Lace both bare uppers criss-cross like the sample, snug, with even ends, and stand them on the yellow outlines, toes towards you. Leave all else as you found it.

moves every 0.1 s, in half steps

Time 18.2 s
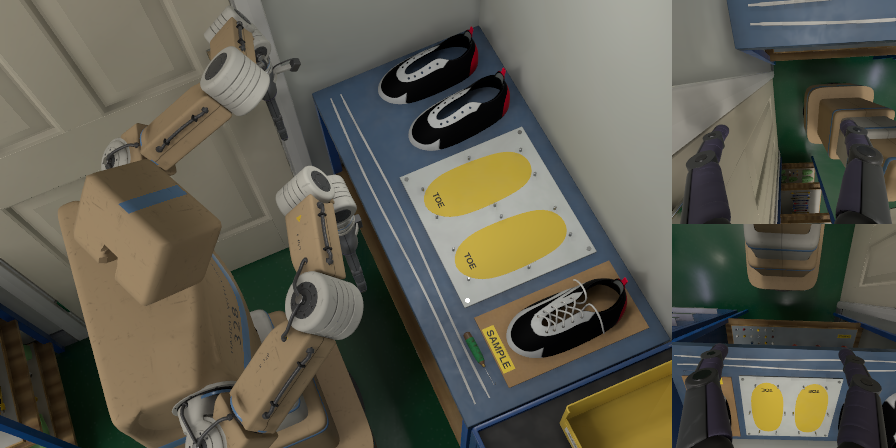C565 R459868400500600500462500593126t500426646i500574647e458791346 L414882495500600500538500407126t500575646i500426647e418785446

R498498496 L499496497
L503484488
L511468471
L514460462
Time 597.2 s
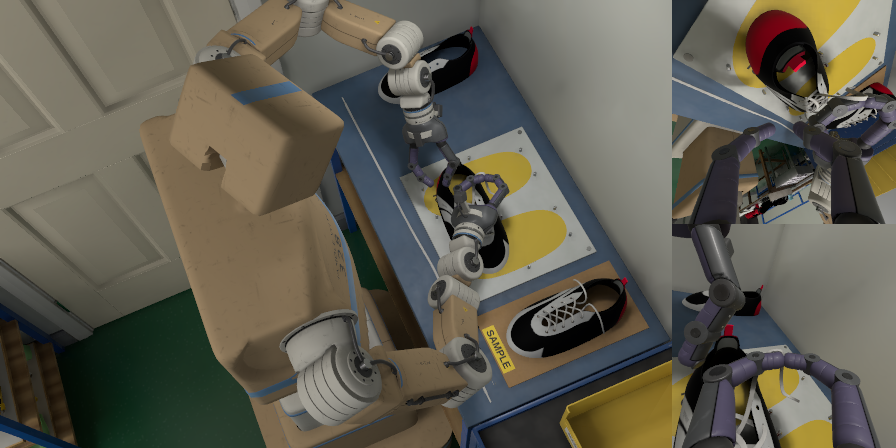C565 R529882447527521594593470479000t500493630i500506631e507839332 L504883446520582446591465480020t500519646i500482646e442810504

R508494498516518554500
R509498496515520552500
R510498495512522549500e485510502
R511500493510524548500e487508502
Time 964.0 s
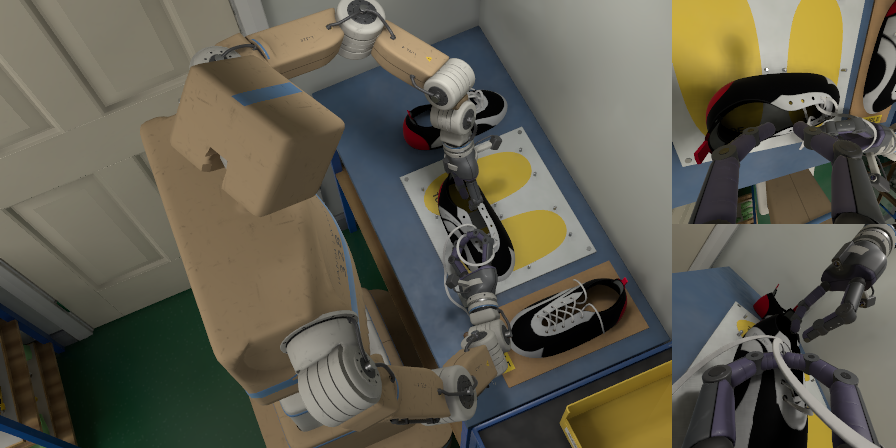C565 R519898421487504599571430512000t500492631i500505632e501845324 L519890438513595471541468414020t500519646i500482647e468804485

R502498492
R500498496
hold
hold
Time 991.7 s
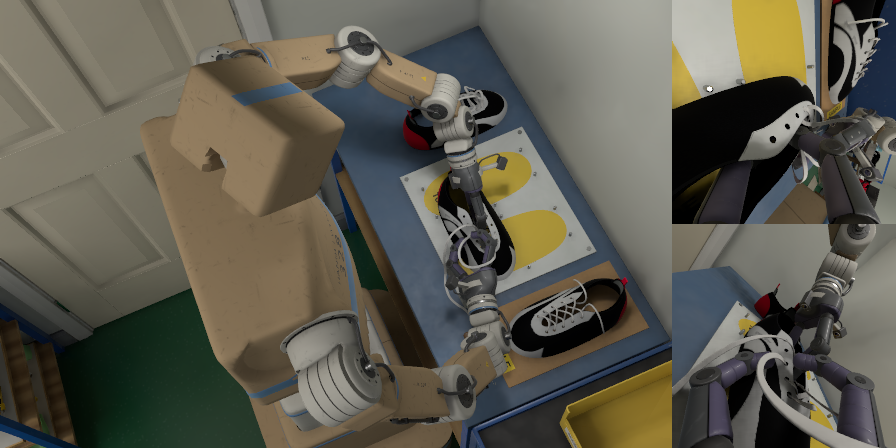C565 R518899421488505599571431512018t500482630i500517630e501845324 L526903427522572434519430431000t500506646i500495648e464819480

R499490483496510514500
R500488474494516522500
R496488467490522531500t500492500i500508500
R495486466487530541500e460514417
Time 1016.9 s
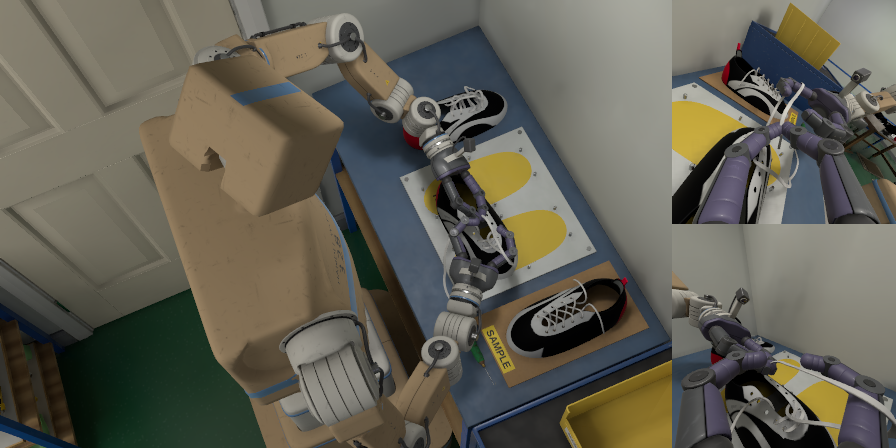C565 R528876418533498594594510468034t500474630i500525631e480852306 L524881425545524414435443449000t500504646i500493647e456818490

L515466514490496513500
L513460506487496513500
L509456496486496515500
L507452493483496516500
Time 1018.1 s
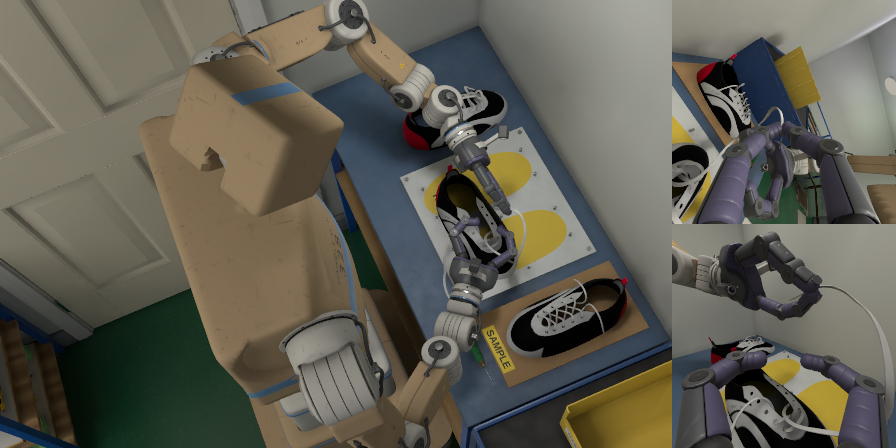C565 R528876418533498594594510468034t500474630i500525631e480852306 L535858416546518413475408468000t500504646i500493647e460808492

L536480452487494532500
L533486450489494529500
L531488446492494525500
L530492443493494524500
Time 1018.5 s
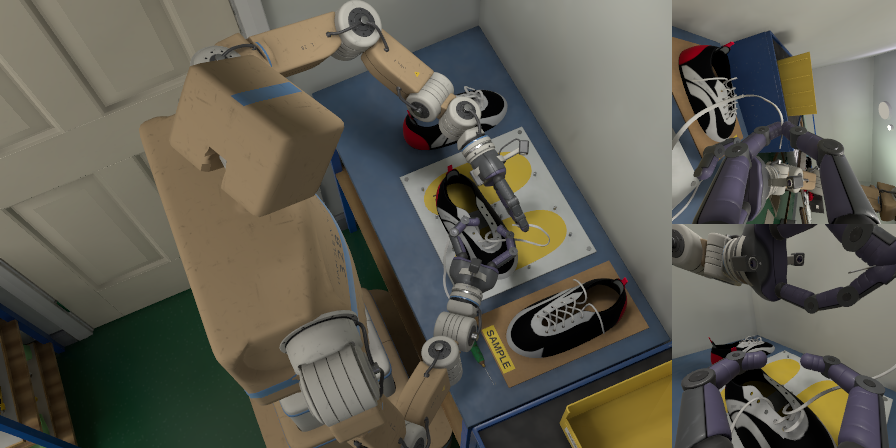C565 R528876418533498594594510468034t500474630i500525631e480852306 L543855406546521413497403475000t500504646i500493647e466808486

L527496444494494522500
L522500453495494516500
L516500463495496511500
L507498481499498506500
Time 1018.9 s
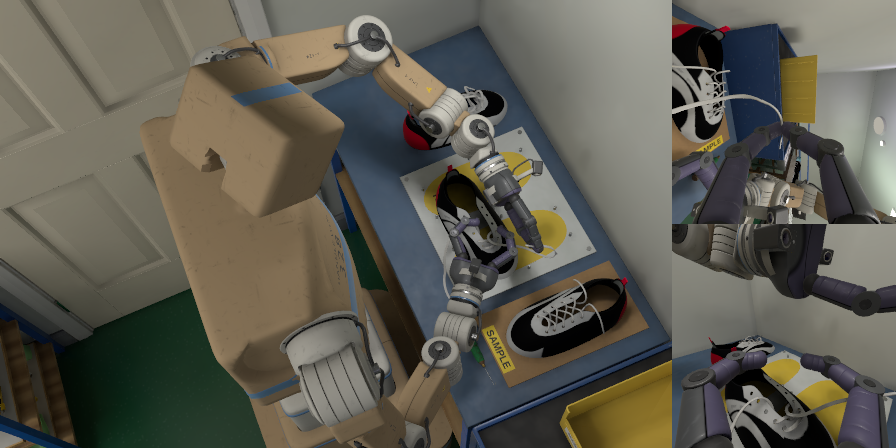C565 R528876418533498594594510468034t500474630i500525631e480852306 L548855396546523414510403479000t500504646i500493647e470809478

hold
hold
hold
hold
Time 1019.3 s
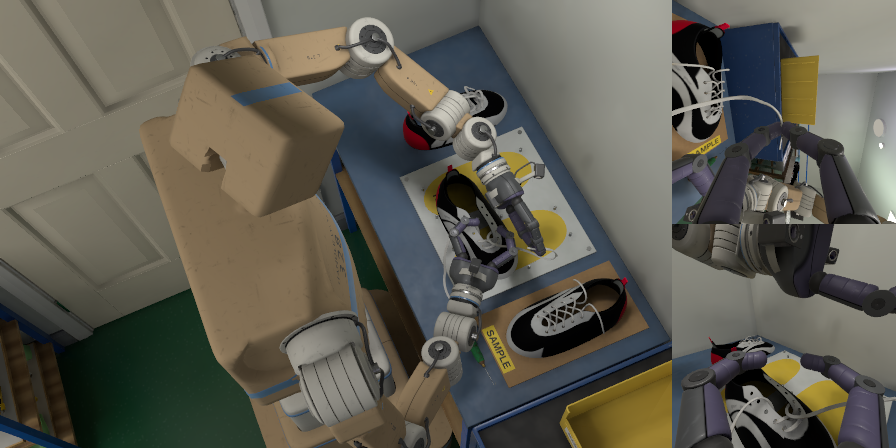C565 R528876418533498594594510468034t500474630i500525631e480852306 L548855395546523414511403479000t500504646i500493647e471809477

hold
hold
hold
hold
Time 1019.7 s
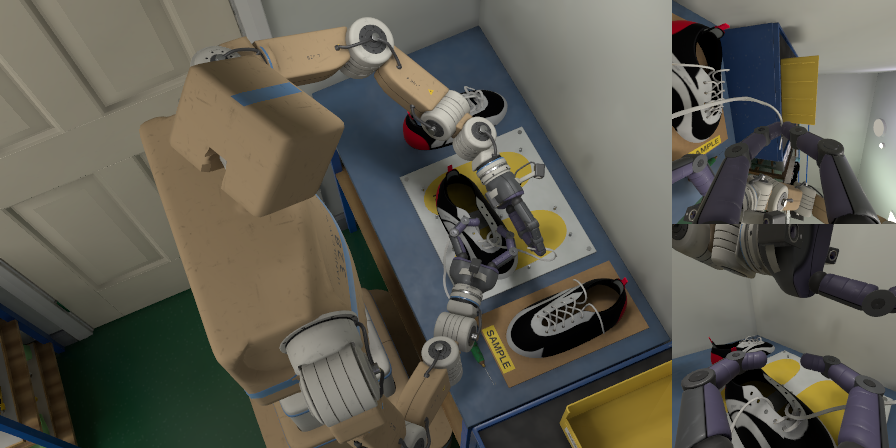C565 R528876418533498594594510468034t500474630i500525631e480852306 L548855395546523414511403479000t500504646i500493647e471809477

hold
hold
hold
hold
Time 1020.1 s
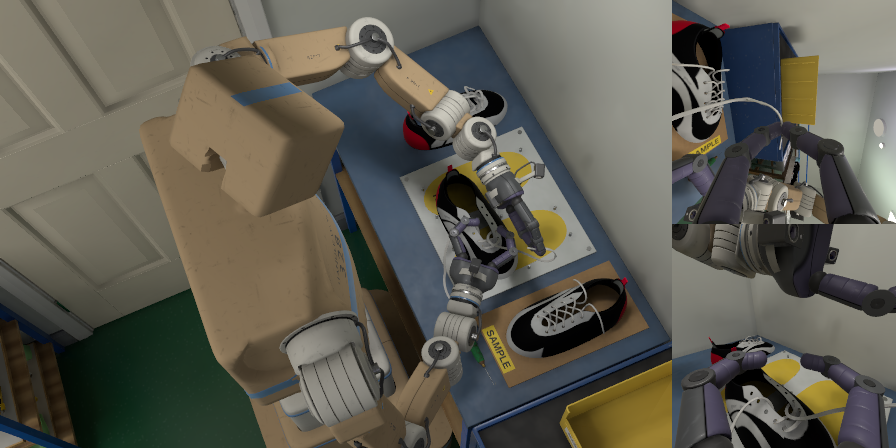C565 R528876418533498594594510468034t500474630i500525631e480852306 L548855395546523414511403479000t500504646i500493647e471809477

hold
hold
hold
R484498483
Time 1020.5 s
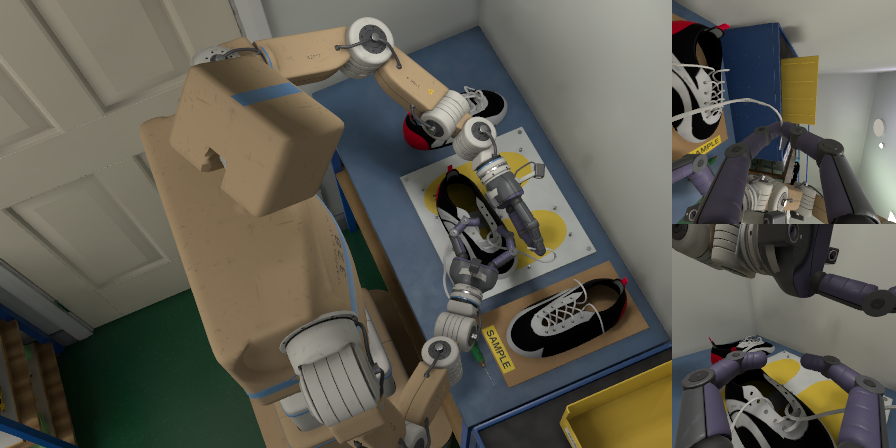C565 R528876418533498594594510468034t500474630i500525631e480852306 L548855395546523414511403479000t500504646i500493647e471809477

R470498465t500505500i500495500
R459498452t500503499i500497499
R457494443t500504500i500496500
R468490441t500500499i500498499
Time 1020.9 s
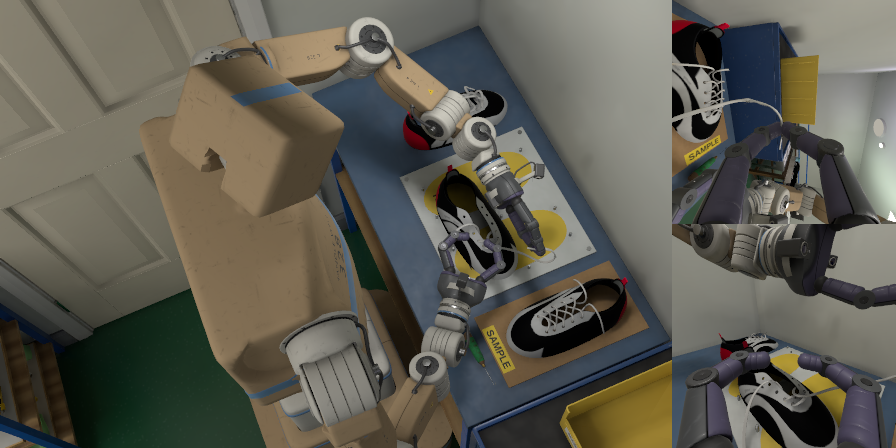C565 R521876409533498594594510468028t500478630i500522630e474852296 L548855395546523414511403479000t500504646i500493647e471809477

R482482437498500496500t500502500i500498500e494482438 L500496500499500502500
R504470437492506486500t500499500i500497499e499478436 L499494497494496510500
R521460435486514470500t500501501i500499501e497476440 L499490495488492523500
R530460443481520451500t500501500i500497500 L496486491478488543500
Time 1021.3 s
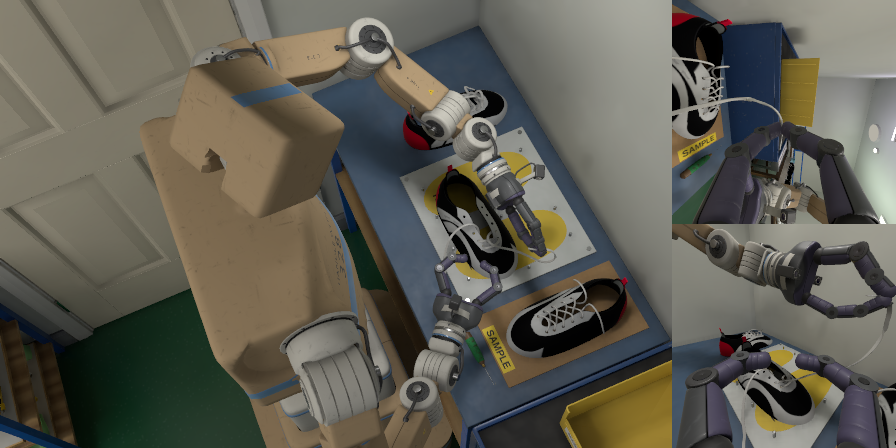C565 R520872397535500594594502465025t500478630i500519630e472847283 L548855394546523414516403482000t500504646i500493647e471809477

R535466454478524433500t500501500i500501500 L497482486471484559500e503494499
R539478470477528418500i500501500 L498480485465480568500
R543486484479530405500 L499476483462478573500
R541488490476534401500 L500478481463478571500
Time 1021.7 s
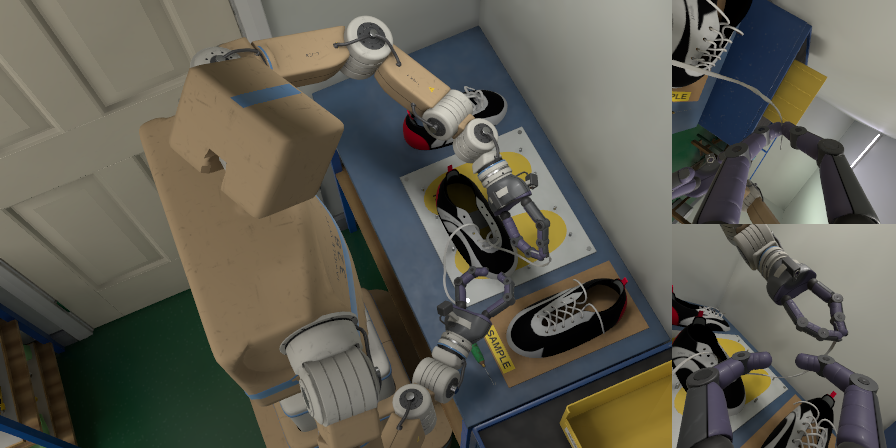C565 R530866388551490585568444453024t500479630i500520630e471847282 L548851391546526415562422510000t500504646i500493647e471809478

R538486491472538403500 L503478480465480568500
R536482487470544407500 L502476478467480566500
R532478487469546409500 L502476478467480566500
R525478490465550411500 L503478476469480563500
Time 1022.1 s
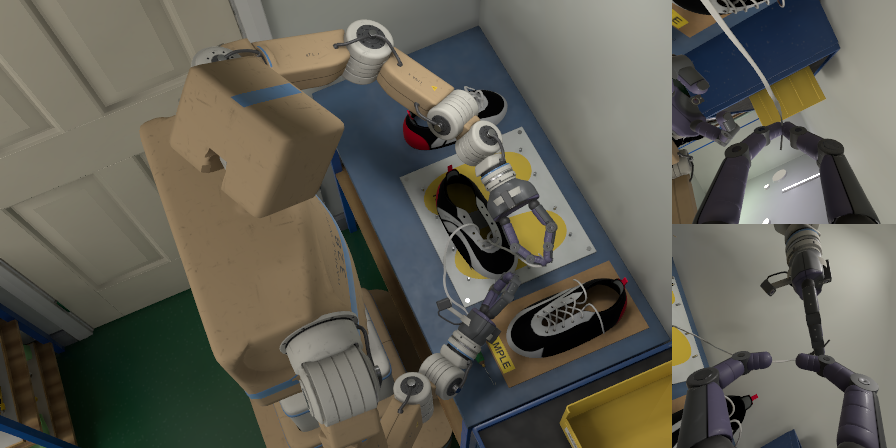C565 R538862385561469573502409459024t500479630i500520630e471851292 L549847386545528415587465535000t500504646i500493647e471810476

R521478492462552413500 L504480479473482556500
R518480494459552414500 L502484485481486542500
R516482496457554413500 L501488491489492526500
R515484498459552414500 L499494497495496511500
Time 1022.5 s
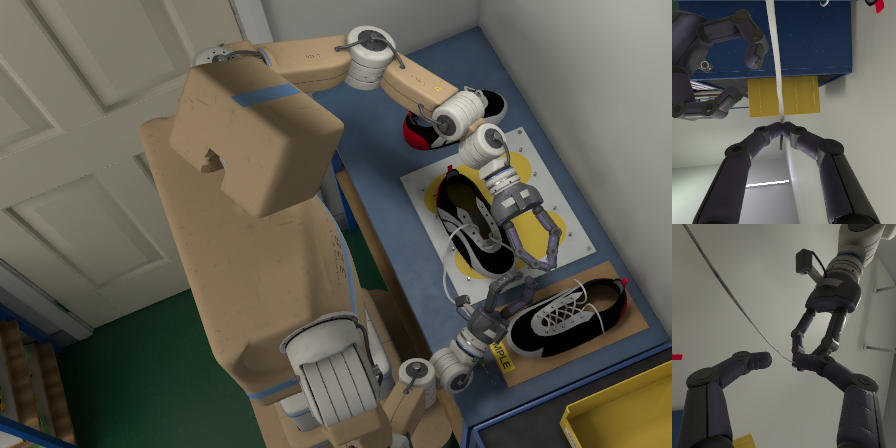C565 R543858383561450562438421498024t500479630i500520630e474853303 L550844383545530416588499547000t500504646i500493647e472811473

R510486499462546425500
R504490500475530452500
L496496500
R498496499
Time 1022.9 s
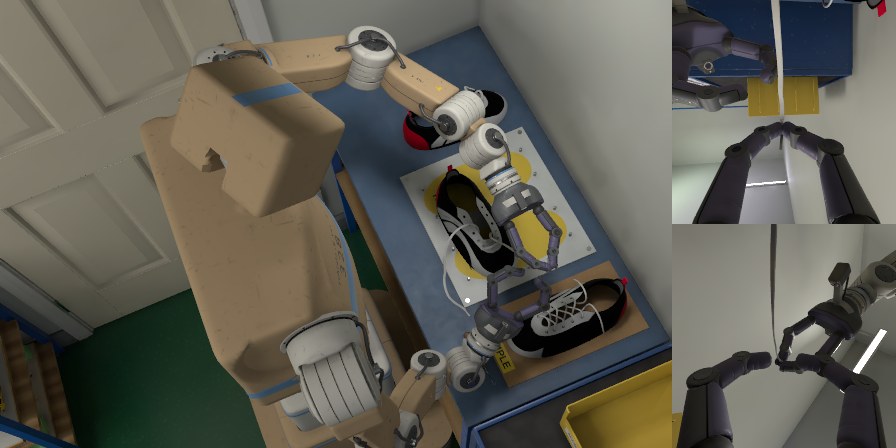C565 R544856383554441560417450526024t500479630i500520630e477854311 L551844383545530416588501547000t500504646i500493647e472811473

hold
hold
hold
R513500506496498495500
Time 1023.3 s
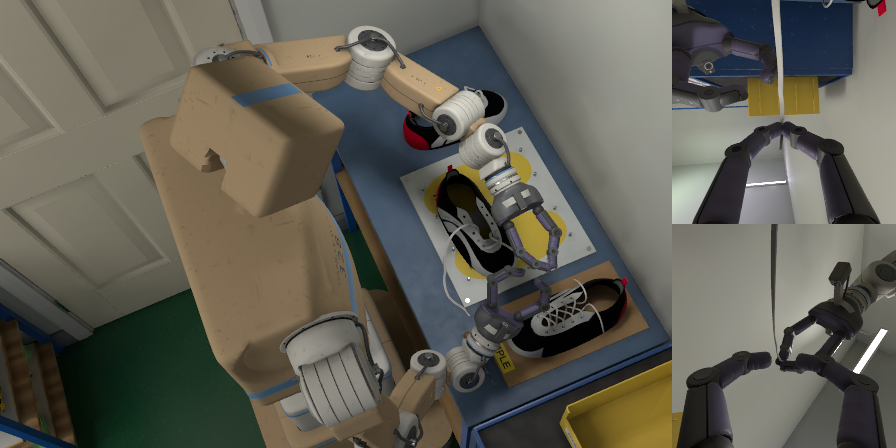C565 R545856383554441560417450526024t500479630i500520630e477854311 L550844383545530416588500547000t500504646i500493647e472811473

R525500513494496491500t500505500i500495500
R527494521
R517490522
R507490516t500503500i500495500
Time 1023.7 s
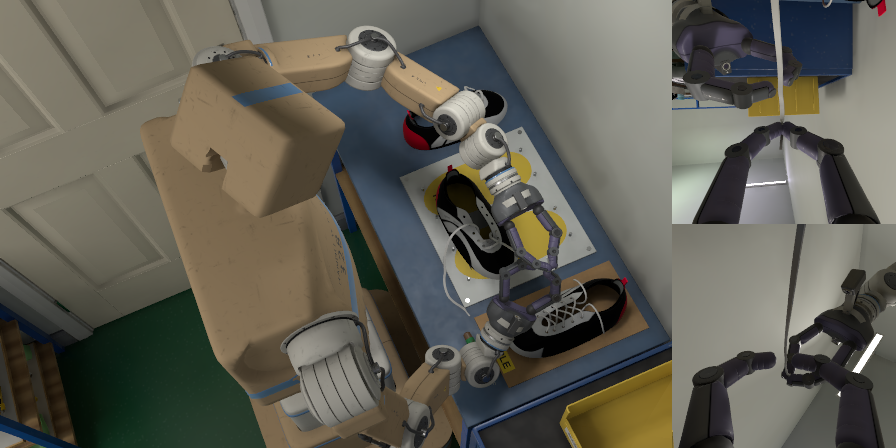C565 R550856387551441562415454526015t500484630i500515630e482853315 L551844383545530416588500547000t500504646i500493647e472811473

R499494506498500499500i500495500
R497496501t500503500i500495500
Rt500503500i500495500
Rt500504500i500495500
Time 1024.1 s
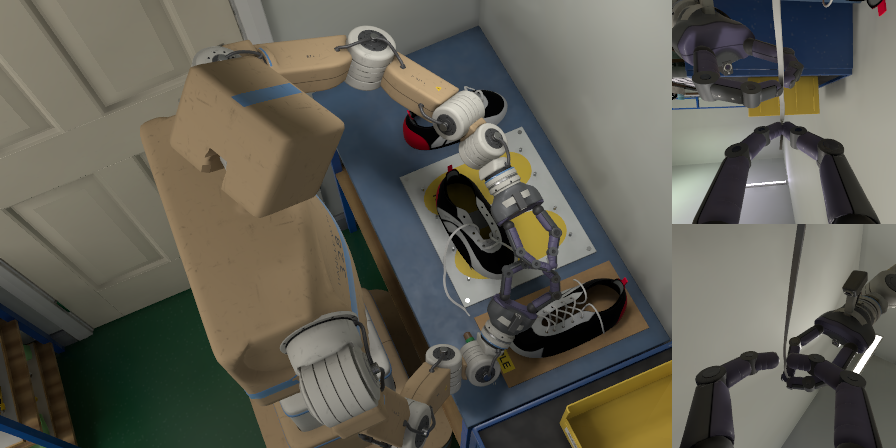C565 R550856387551441563415454526006t500487630i500510630e482853315 L550844383545530416588500547000t500504646i500493647e472811473

Rt500504500i500495500
Rt500504500i500495500
Rt500504500i500495500
Rt500504500i500495500
Rt500505499i500494499
Rt500501499i500498499
Rt500504497i500494496
Rt500506496i500491494
Rt500507495i500489493
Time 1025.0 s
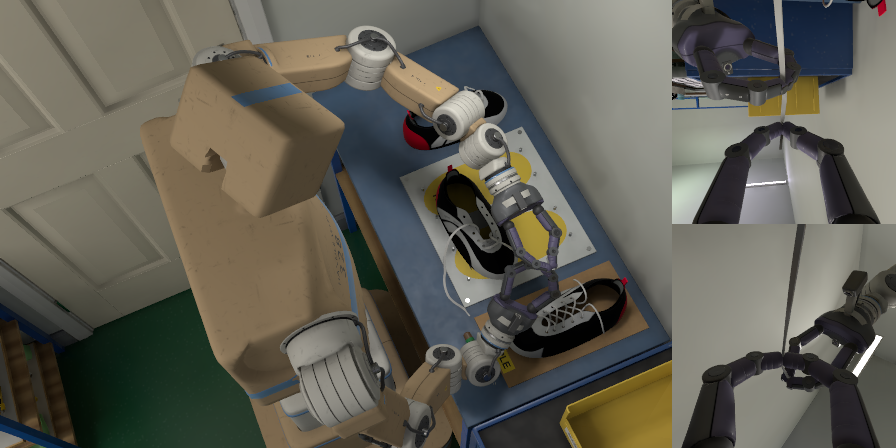C565 R550856387551441563415454526000t500492631i500505631e482853315 L550844383545530416588500547000t500504646i500493647e472811473

Ri500490494
hold
Li500528484
Lt500490493i500519489
Lt500504498i500502496
Lt500513500i500490499
Lt500514501i500487500
Lt500512501i500487501
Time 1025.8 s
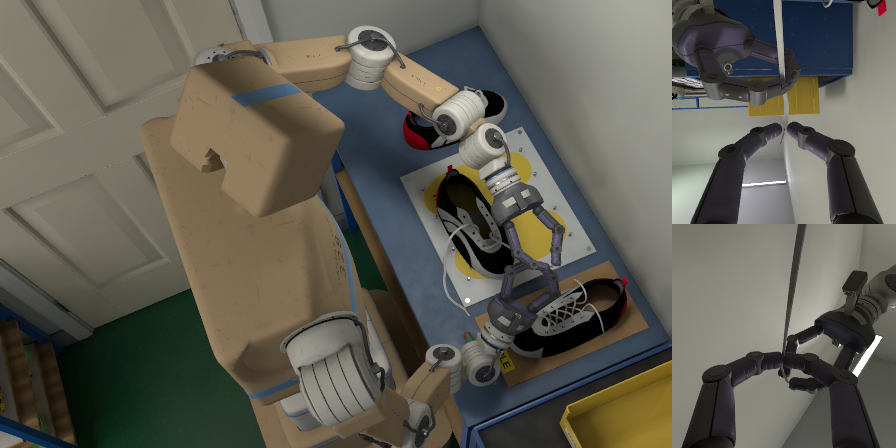C565 R550856387551441563415454526000t500492631i500505631e482853315 L550844383545530416588500547011t500515646i500487646e472811473

Lt500505500i500494501
Lt500501500
Lt500499500
Li500501500
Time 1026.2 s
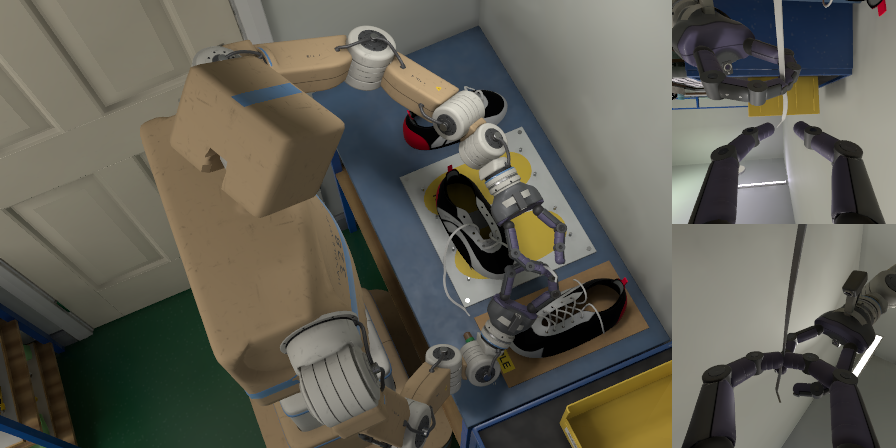C565 R550856387551441563415454526000t500492631i500505631e482853315 L550844383545530416588500547021t500519646i500481647e472811473

L496496502
L489484510
L483474520
R496498502502498504500 L477478538
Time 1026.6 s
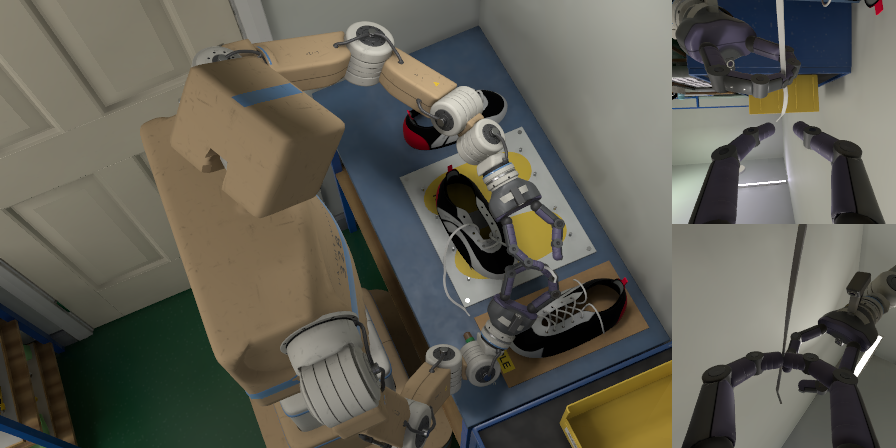C565 R550856387551441563415454526000t500492631i500505631e482853315 L549842385545530416588500547020t500519646i500482647e471810476

R491504506508494514500 L474498554501498505500
R484518518520480545500 L472528569507492519500
R475534529531466575500 L472556577513486532500e478484540
R470540533538458591500 L473568579515484537500
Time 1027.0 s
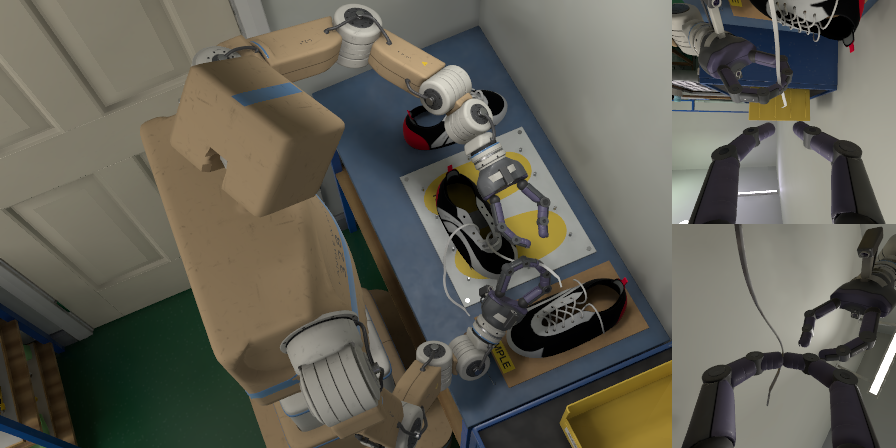C565 R548860390559449562430429508000t500492631i500505631e478854313 L544847399545540420585508552020t500519646i500482647e466808485

R470538531540458592500e470502472 L473568579515484537500
R474530524539460590500e478500468 L473568579515484537500
R475526518538462587500e481498462 L474568578516484535500
R479518508538466584500e485496456 L475566576514482534500
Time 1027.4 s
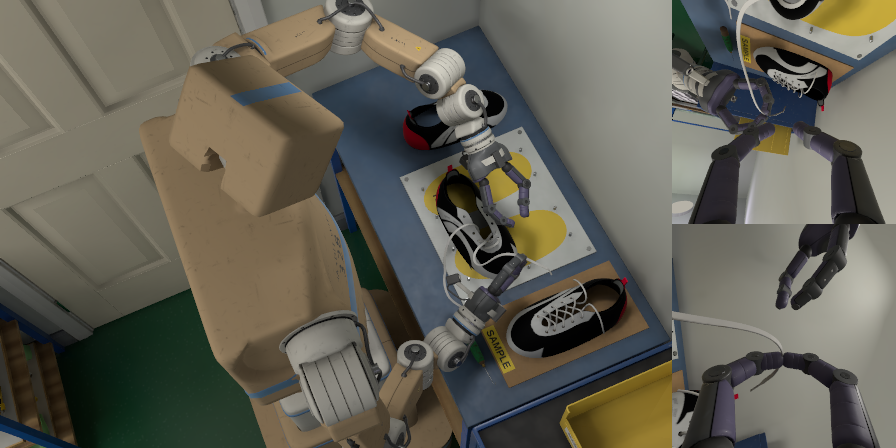C565 R542868396567470568489405470000t500492631i500505631e471854307 L539862416541559431574523563020t500519646i500482647e463806490

R478510501535466585500e491494450 L474568578513480536500
R480504495534468586500 L475568579513480536500
R480500490532470585500 L476566577514480534500
R481496486532472590500 L476564574514480534500
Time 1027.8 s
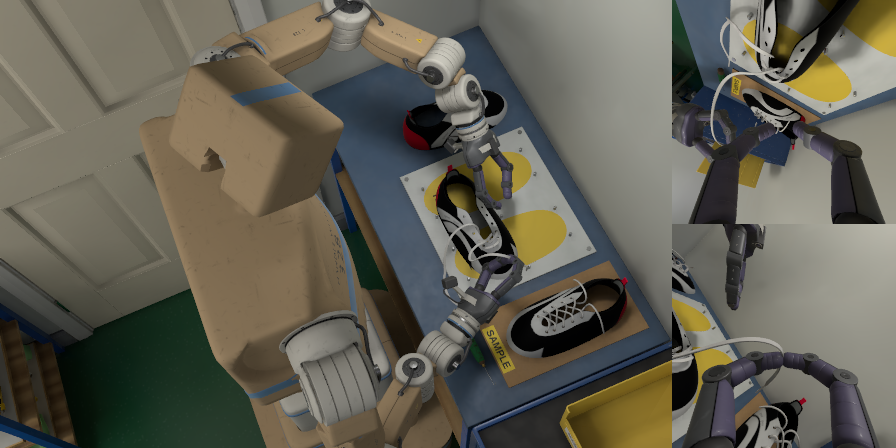C565 R538870396562492578552429452000t500492631i500505631e469852296 L534878433533575442557533576020t500519646i500482647e462806492

R480494483529476590500 L478554564513482529500
R480494483527480594500 L485532540507490519500
R479496485524484595500 L493512515
R477500488522490598500e525484466 L498498499502500501500
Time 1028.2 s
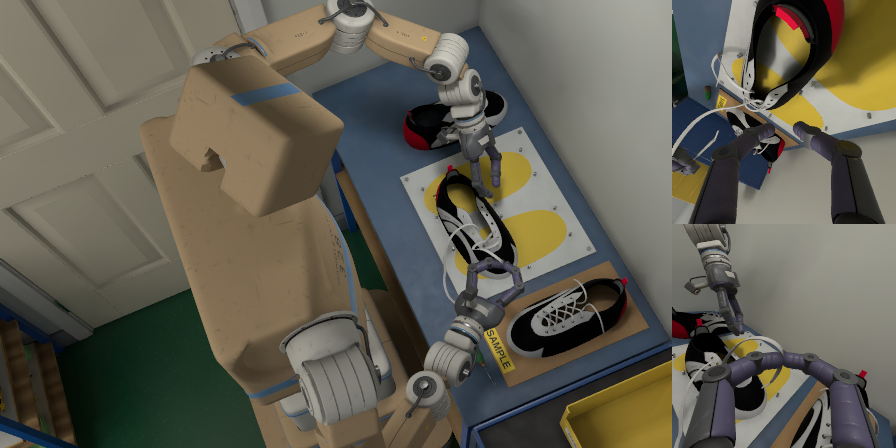C565 R534870393549512587587488453000t500492631i500505631e470849286 L532886442527582449546536581020t500519646i500482647e463806490

R474504493519496596500e526486476
R472508497517500599500
R471512501515504598500
R471512506512502580500
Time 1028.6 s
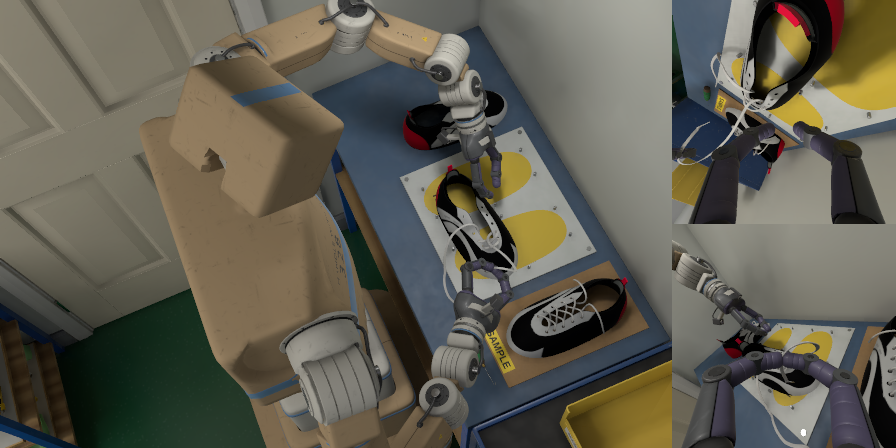C565 R528873393534529590573552456000t500492631i500505631e474846282 L532886442527582450546535582020t500519646i500482647e463805490

R472510511510496553500
R475506518508486510500
R478502524507478474500
R480498530506472440500
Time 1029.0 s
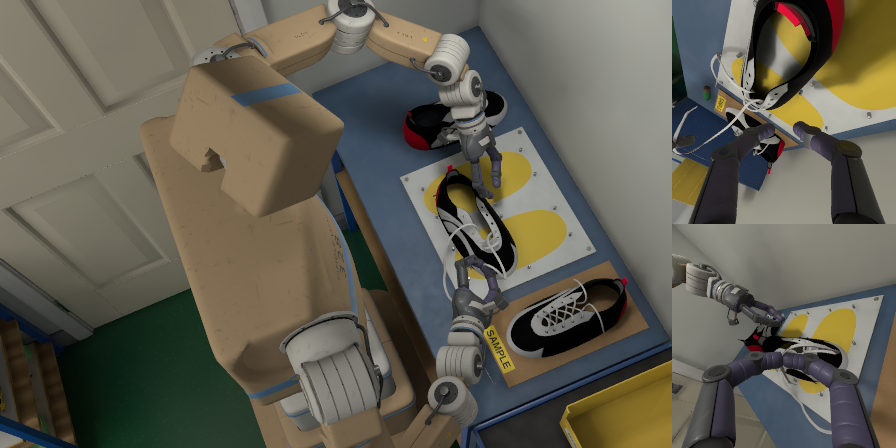C565 R523875396523527593568564465000t500492631i500505631e477847284 L532886442527582450546535582020t500519646i500482647e463805490

R482494533505468419500
R483494536505468407500
R484494537506468405500
R484496537506470414500
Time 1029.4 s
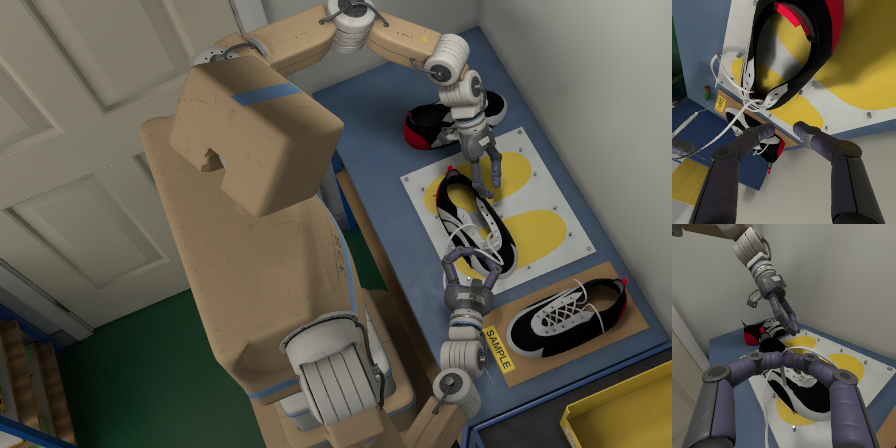C565 R520874404513514598598512485000t500492631i500505631e483847288 L532886442527582450546535582020t500519646i500482647e463805490

R483500536504474428500
R477506538504478444500
R476510539502482459500
R476512539501486468500
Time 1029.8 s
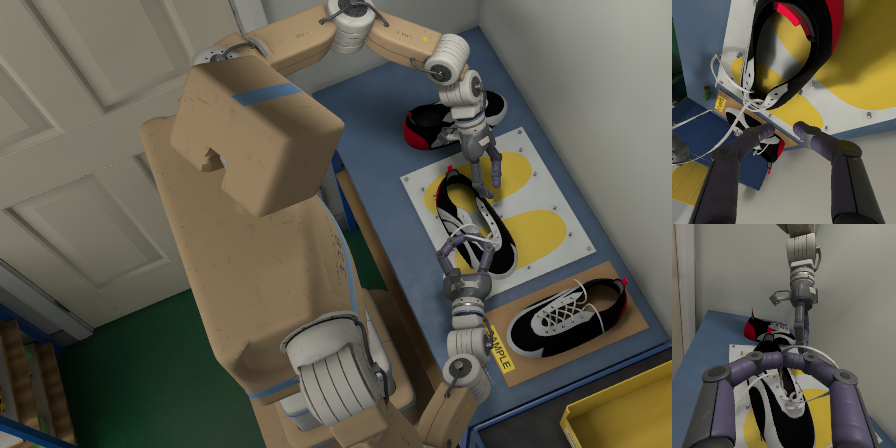C565 R516875412501508600595470501000t500492631i500505631e490848295 L532886442527582450546535582020t500519646i500482647e463805490

R478512536501490475500
R481510528500492481500
R487508518500494488500
R493502507
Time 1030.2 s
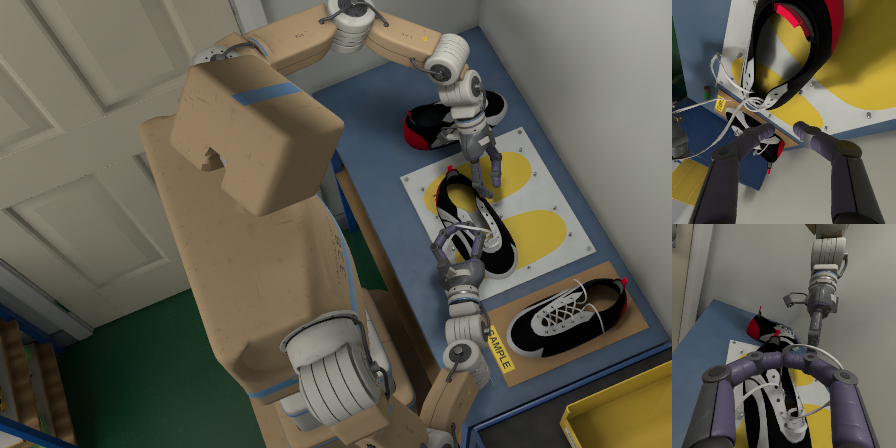C565 R512878418497508600590457507000t500492631i500505631e492848301 L532886442527582450546535582020t500519646i500482647e463805490

hold
hold
hold
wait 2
R508502498502498515500
